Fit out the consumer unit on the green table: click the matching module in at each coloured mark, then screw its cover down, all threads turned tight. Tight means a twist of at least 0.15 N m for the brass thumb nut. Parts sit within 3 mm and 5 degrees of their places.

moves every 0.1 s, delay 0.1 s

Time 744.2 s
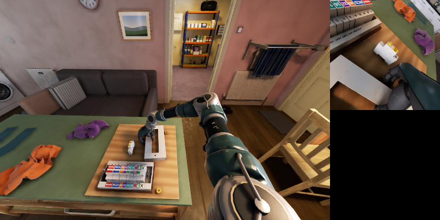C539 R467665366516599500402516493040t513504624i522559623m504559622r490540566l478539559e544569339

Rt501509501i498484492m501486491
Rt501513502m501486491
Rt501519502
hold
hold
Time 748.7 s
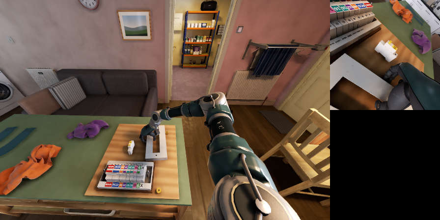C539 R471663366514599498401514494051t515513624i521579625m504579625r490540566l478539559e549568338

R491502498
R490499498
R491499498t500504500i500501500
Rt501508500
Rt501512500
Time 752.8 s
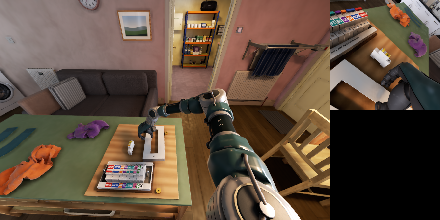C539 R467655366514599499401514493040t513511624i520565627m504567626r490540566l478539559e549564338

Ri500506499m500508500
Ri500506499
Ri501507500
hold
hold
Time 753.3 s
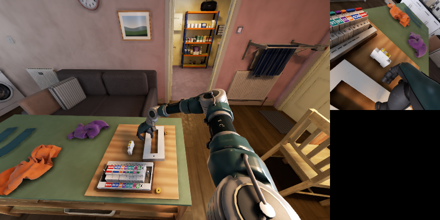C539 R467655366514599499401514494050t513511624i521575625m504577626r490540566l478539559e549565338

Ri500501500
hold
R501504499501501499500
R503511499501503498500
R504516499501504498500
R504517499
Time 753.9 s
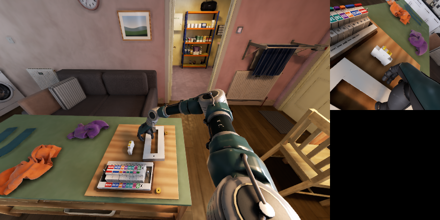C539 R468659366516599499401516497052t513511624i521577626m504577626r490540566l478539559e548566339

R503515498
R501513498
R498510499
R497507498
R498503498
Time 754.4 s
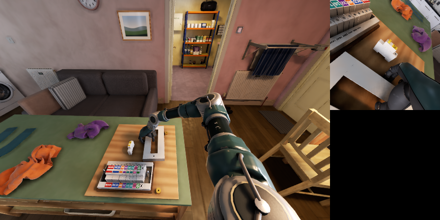C539 R469665366516599499401516498052t513511624i521577626m504577626r490540566l478539559e546569338

hold
R500499499
hold
Ri500499500m500499500
Ri500490501m500490501
Ri501489500m500488499
Ri501488499m500487498
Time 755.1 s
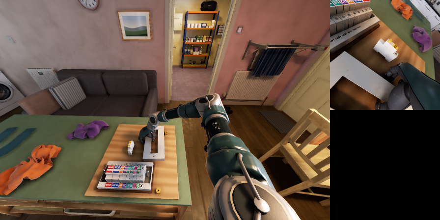C539 R468666366516599499401516498049t513511624i521575626m504575626r490540566l478539559e546569338

Ri500485497m500485496
R501499498500500500500i500485497m500485495
Ri499485496m500485494
Rt501506500i499485495m501485492
Rt502513500i498486495m502485492
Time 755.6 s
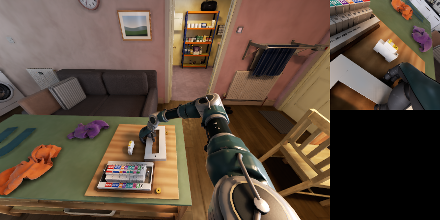C539 R468666366515599499401515497040t513505624i523560625m503560624r490540566l478539559e546570338

Rt503520499
R500498499t503526499
Rt503531498
hold
hold
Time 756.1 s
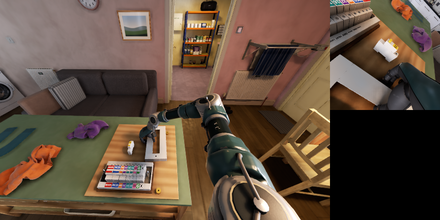C539 R468666366515599499401515497039t514504624i522558625m505558623r490540566l478539559e546570338

hold
R499497498t499512499
R500496498t500517499
R500495499t500521499
R500495499t501526499
Rt501530498
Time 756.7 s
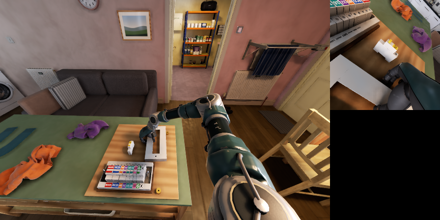C539 R469666366515599499401515497039t514504624i522558625m505558623r490540566l478539559e547570338

hold
hold
hold
R500495498
R500493498
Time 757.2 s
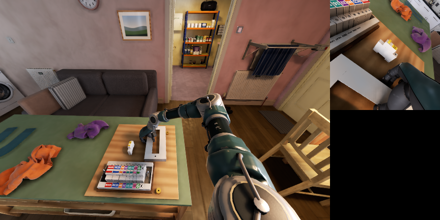C539 R468665366514599499401514498039t514505624i522559625m505559623r490540566l478539559e547569338

R500493499
hold
hold
hold
R499495498
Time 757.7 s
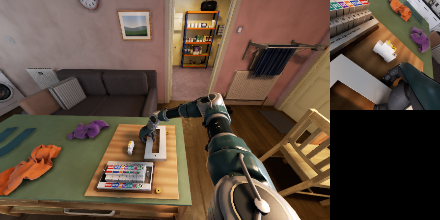C539 R469664366514599499401514498039t514506624i522560625m505559623r490540566l478539559e547569338

R499491498
R500481498e501489501
R500470498e504485501
R499460499e507481500
R499457498e508481499
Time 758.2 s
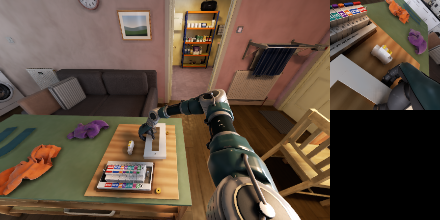C539 R468655366514599499401514497039t514506624i522560625m505559623r490540566l478539559e549564338

R499455498e508481498
R499457496499501498500e507484498
R497463492500507500500e509485497
R494471486500514502500e510483496
R493480480501521504500e513487495
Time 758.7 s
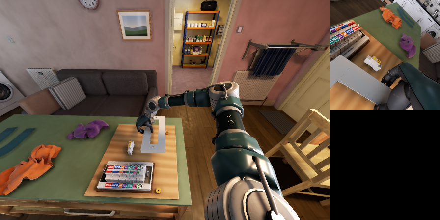C539 R468636364513599498401513503039t514506624i522560625m505559623r490540566l478539559e555556336

R491485477501524506500e513494495
R491491475502526506500e511501496
R490493475502526506500e510509497
R490495474503526505500
R490496475503526505500
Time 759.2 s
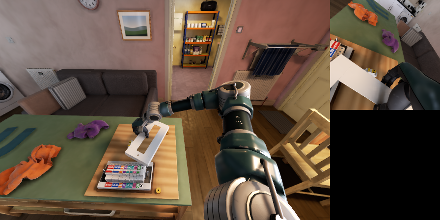C539 R463631353502600498410502544039t514506624i522560625m505559623r490540566l478539559e561554334

R489497475504526505500
R488497474504526505500
R488497474505526504500
R488497474505526504500
R489498474506526503500e457509511
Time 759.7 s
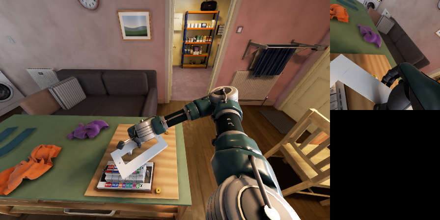C539 R458631342494599508439490579039t514506624i522560625m505559623r490540566l478539559e555560337

R489499474506526503500e449511509
R489500474506526502500e442511506
R489501474506526501500e436512501
R489504474506526500500e436517496
R489507475506524500500e440516492
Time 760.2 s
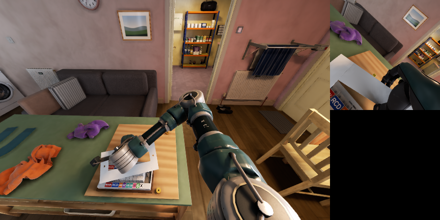C539 R452632330495597523481477595039t514506624i522560625m505559623r490540566l478539559e528567340

R492510480504518499500e452508491
R495512487502510499500e468499493
R499508493500504499500e485498496
R500502497e496497499
hold
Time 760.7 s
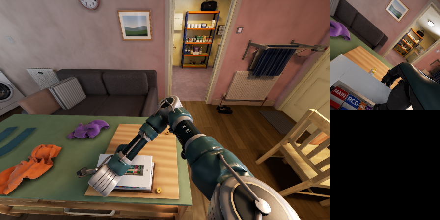C539 R450637323501596529502471596039t515506624i522560625m505559623r490540566l478539559e507571337

R499497499499500500500
R499498498
R499502496500500501500
R498505495501500502500
R499508496501500501500
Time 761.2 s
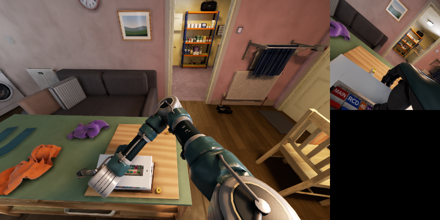C539 R450638323500595530502470595039t515506624i522560625m505559623r490540566l478539559e506572337

R499508498
R500507499
R500504499
R500501499
R500500498
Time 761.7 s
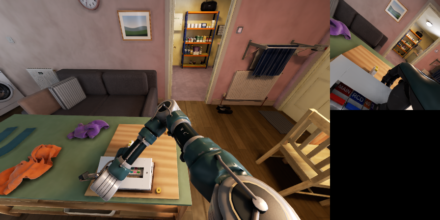C539 R449642323500595532502468595039t515506624i522560625m505559623r490540566l478539559e505575336

R500499498498500500500
hold
hold
Rt496494499i500504499m500503499
Rt495490499i499508500m501508499
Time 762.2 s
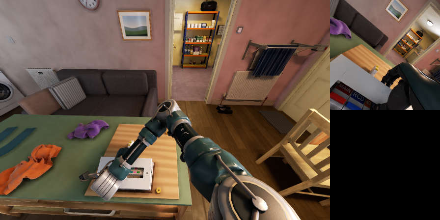C539 R449643323500595531502469595039t515505624i522560625m505559623r490540566l478539559e505575336

Rt495488498i499508499m501508498
R500501499500500500500t498493499i500509499m501508498
Rt500499500i501511500m500512501
Rt501504500i501508501
Rt501504500i500504501m499506502
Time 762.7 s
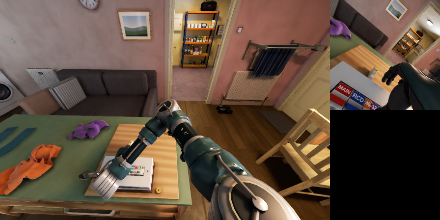C539 R449642323500595530502470595060t510499624i522574624m506573622r490540566l478539559e505575336

hold
Rt500502500m499499502
hold
hold
Ri499499500
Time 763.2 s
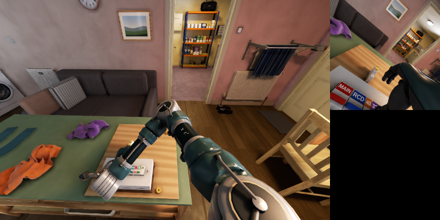C539 R449643323500595530502470595058t511503624i522576625m504576625r490540566l478539559e505575336

R500500498
hold
R500501499
R500500499
hold
hold
